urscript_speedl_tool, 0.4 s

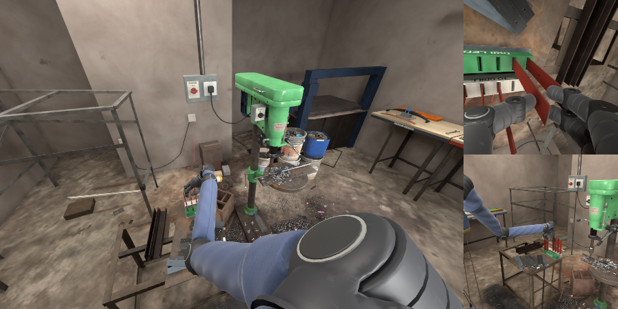R -282 878 882, -52 85 8, -80 -46 -39, 13, tips 0 -18 176, 15 17 178, -15 17 178. Base. Head -45 32. Camera 1084, 0 53 85, 100 0 0

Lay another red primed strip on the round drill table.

speedl(in_tool([-0.036, 0.039, -0.083, 0.21, 0.00, 0.00]), a=5)
rq_move(233)
set_thumb([0.000, 0.001, 0.002])
set_index([0.000, 0.000, 0.000])
set_middle([0.000, 0.000, 0.000])
set_base([0.000, 0.000, 0.000])
set_head([0.00, 0.00])
